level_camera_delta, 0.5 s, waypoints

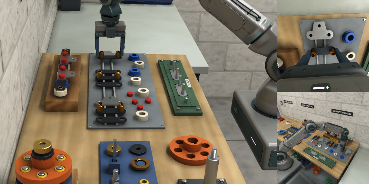R -79 655 1648, 1 100 1, 99 -1 14, 81. Base. Camera 698, 2 44 90, 100 -5 0

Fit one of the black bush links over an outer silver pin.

R594469483499427500490
